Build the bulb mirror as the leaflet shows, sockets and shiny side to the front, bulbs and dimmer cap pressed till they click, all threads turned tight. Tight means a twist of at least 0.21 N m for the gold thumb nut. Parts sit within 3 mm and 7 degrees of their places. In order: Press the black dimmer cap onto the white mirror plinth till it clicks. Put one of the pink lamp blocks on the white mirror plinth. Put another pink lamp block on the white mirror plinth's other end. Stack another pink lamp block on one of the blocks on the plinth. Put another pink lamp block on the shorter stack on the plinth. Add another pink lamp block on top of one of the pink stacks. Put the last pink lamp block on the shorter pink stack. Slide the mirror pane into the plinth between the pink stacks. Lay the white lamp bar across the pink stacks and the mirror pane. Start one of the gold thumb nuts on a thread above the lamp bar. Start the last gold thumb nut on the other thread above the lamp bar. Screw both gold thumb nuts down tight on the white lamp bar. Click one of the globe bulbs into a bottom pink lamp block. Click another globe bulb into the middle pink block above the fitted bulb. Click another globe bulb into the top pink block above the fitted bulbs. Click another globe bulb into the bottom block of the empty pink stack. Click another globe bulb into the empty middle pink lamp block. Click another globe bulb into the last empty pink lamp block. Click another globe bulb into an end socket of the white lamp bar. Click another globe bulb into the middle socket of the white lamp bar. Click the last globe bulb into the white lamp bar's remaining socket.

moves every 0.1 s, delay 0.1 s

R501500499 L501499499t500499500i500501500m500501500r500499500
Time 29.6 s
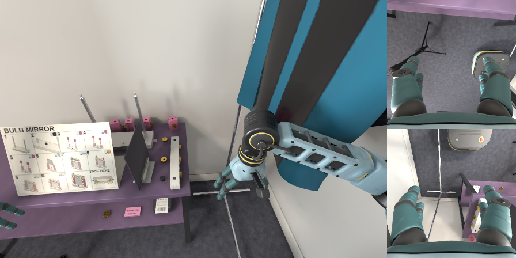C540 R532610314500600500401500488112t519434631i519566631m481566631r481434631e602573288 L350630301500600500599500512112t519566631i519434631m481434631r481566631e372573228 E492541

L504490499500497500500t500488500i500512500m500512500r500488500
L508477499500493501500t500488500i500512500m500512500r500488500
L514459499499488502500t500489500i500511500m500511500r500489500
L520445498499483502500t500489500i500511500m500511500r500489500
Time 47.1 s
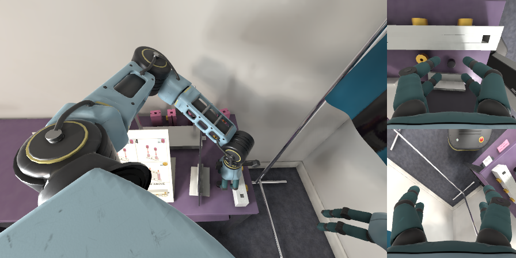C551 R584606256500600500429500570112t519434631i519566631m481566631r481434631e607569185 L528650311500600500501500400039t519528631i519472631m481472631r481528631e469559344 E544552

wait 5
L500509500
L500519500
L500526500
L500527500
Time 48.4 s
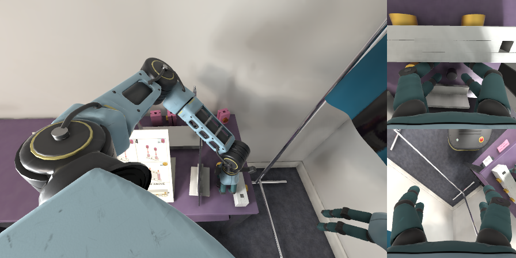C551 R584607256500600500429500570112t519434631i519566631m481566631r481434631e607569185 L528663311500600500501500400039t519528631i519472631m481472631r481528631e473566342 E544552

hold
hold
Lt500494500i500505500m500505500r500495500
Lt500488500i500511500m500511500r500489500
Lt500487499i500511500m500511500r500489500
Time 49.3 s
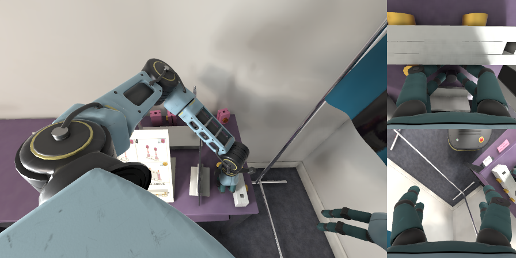C551 R584607256500600500429500570112t519434631i519566631m481566631r481434631e607569185 L529664311500600500501500400012t519514631i519486631m481481632r481518632e473566342 E544552

Lt500497498i500507497m500511496r500489496
Lt500494497i500510496m500515495r500485495
Li500509496
Lt500497499m500514495r500486495
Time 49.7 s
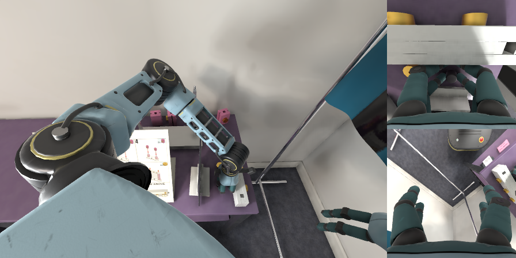C551 R584607256500600500429500570112t519434631i519566631m481566631r481434631e607569185 L528664311500600500501500400000t519509629i519493628m481482631r481517631e473566342 E544552

Li500502499
Lt500502501i500498501m500510497r500490497
Lt500505501i500494502m500505498r500495498
Lt500503501i500496502m500507498r500493498
Lt500498499i500502499m500513495r500487495
Lt500496499i500506498m500514495r500486495
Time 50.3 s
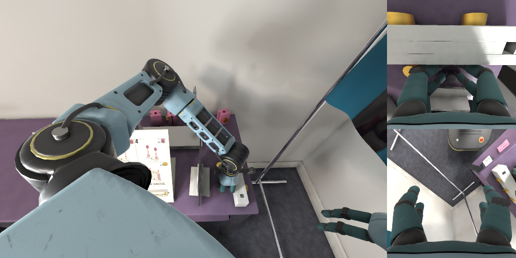C551 R584607256500600500429500570112t519434631i519566631m481566631r481434631e607569185 L528664311500600500501500400005t519512630i519491629m481482631r481518631e473566342 E544552

Lm500514495r500486495
Lt500498499
Li500502499
hold
Lt500505501i500493502m500505498r500495498
hold
Lt500502501i500496501m500507498r500492498
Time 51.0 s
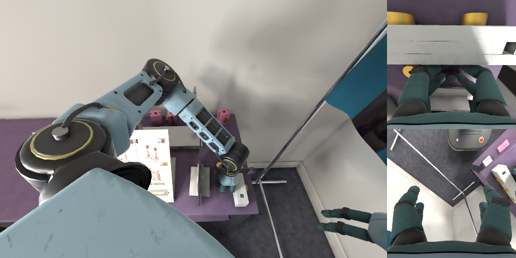C551 R584607256500600500429500570112t519434631i519566631m481566631r481434631e607569185 L528664311500600500501500400000t519510629i519494628m481482631r481518631e473566342 E544552

Lt500497500i500504499m500513496r500487496
Lt500495498i500507497m500514495r500486495
Lm500514495r500486495
Lt500498499
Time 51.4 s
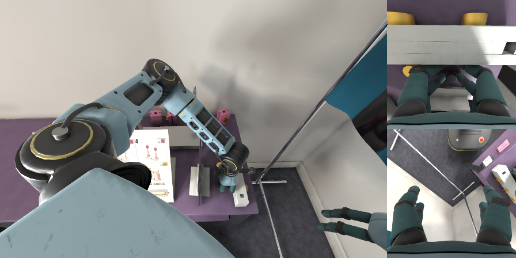C551 R584607256500600500429500570112t519434631i519566631m481566631r481434631e607569185 L528664311500600500501500400000t519510629i519493628m481482631r481517631e473566342 E544552

Li500502499
Lt500502501i500498501m500510497r500490497
Lt500503502i500495502m500507498r500493498
Lt500499500i500501500m500512496r500488496
Li500503499m500514495r500486495
hold
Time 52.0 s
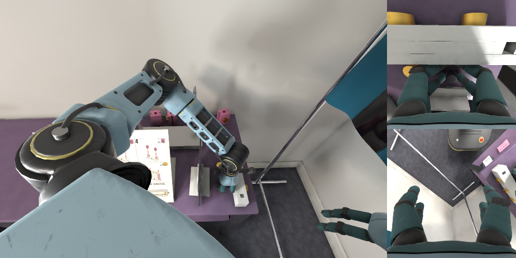C551 R584607256500600500429500570112t519434631i519566631m481566631r481434631e607569185 L528664311500600500501500400000t519510629i519493628m481482631r481517631e473566342 E544552

hold
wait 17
L499486500t500494497i500509495m500522491r500478490
L499471500500499500500t500488493i500518489m500531484r500469484
L498454501500498500500t500490495i500514492m500528486r500472486
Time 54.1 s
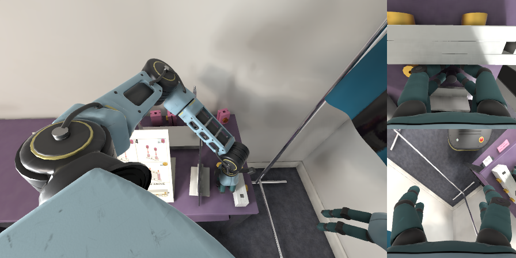C551 R584607256500600500429500570112t519434631i519566631m481566631r481434631e607569185 L528664311500600500501500400000t519509629i519495627m481482631r481517631e473566342 E544552

L497445501500497500500t500497499i500505498m500518492r500482492
L495437503500494501500t500505502i500494502m500508497r500492497
L494432504500491501500t500507502i500491503m500505498r500496498
Re500501501 L492428506500488501500e477466503
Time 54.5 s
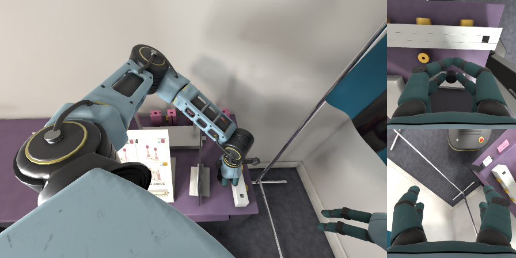C551 R584607256500600500429500570112t519434631i519566631m481566631r481434631e607569185 L528645311501600500505500400000t519509628i519495627m481483631r481517631e467557345 E544552

L491427506500487501500t500496498i500505497m500516494r500484494
L490426507500487501500t500486494i500519490m500527487r500472487
L488427508500486501500t500484492i500523486m500531483r500468483
L483429513500484501500t500489494i500517490
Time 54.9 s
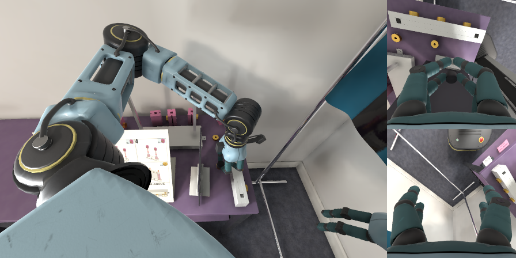C551 R584606256500600500429500570112t519434631i519566631m481566631r481434631e607569185 L525620314501600500519500402000t519508627i519495626m481483631r481516631e458546346 E544552

L477433519500482501500t500495498i500508496m500523490r500478490
L468441527500480501500t500502501i500498501m500513496r500487495
L460450533500478501500t500508503i500490504m500504499r500496499
L453463539500477501500
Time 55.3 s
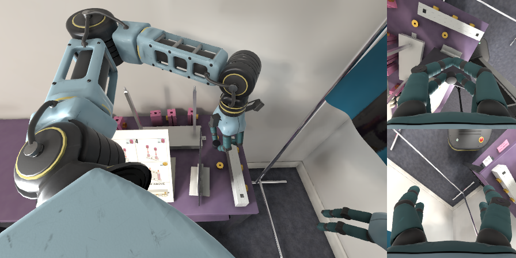C551 R584606256500600500429500570112t519434631i519566631m481566631r481434631e607569185 L518597320501600500539500408000t519508628i519496626m481483631r481516631e445539344 E544552

L448475543500477501500t500502501i500497501m500510497r500491497
L445488546500477501500t500491496i500513494m500522491r500478491
L444498547500476501500t500483491i500524486m500531483r500468483
L444509546500475501500t500486493i500521488r500469483
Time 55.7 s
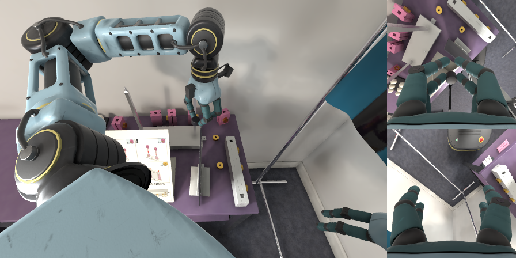C551 R585606256500600500429500570112t519434631i519566631m481566631r481434631e607569185 L504587333501600500559500419007t519513629i519489629m481483631r481517631e426543338 E544552

L446520544500474501500t500492496i500512493m500527486r500473486
L450533540500473501500t500499500i500503499m500517493r500482492
L456545535501472501500t500505503i500493503m500507498r500492497
Re500500501 L465556528501473501500t500508503i500489504m500503499r500496498e483514482
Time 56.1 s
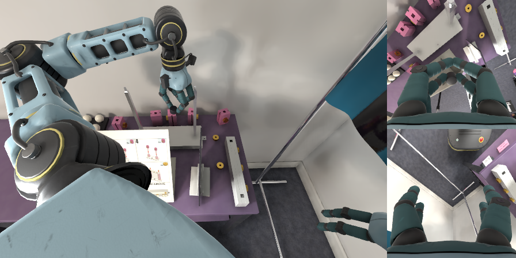C551 R585606256500600500429500570112t519434631i519566631m481566631r481434631e607569185 L484593351501600499583499444000t519508627i519497626m481485630r481516631e412550328 E544552

L473564521501474501500e489510488
L481569515501475501500t500496498i500505498m500515494r500484494e496508494
L485571511501476501500t500486494i500520490m500527487r500473487
L488568508501479500500t500483492i500524486m500531483r500469483
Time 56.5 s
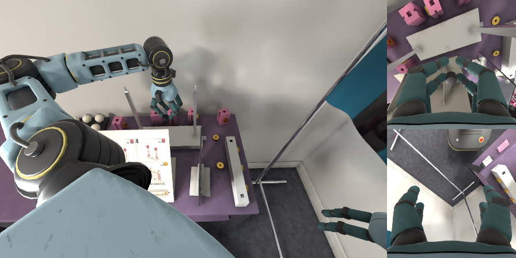C551 R585606256500600500429500570112t519434631i519566631m481566631r481434631e607569185 L475610359500600499595499469011t519515630i519488629m481483631r481517631e407554323 E544552

L490562506501481500500i500517490
L492550504501485500500t500496498i500507496m500522490r500478490
L494538503501488500500t500502501i500498501m500511496r500489496
L496522501501493500500t500508503i500489504m500501499r500498499
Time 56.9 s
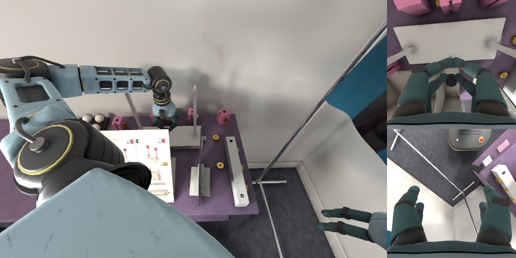C551 R585606256500600500429500570112t519434631i519566631m481566631r481434631e607569185 L471636362500600499600500495000t519508627i519497625m481486630r481514630e409554326 E544552

L498510500m500502499r500498499
Lt500502501i500497501m500508497r500492497
Lt500490496i500513494m500520491r500480491
Lt500483491i500525486m500529484r500471484
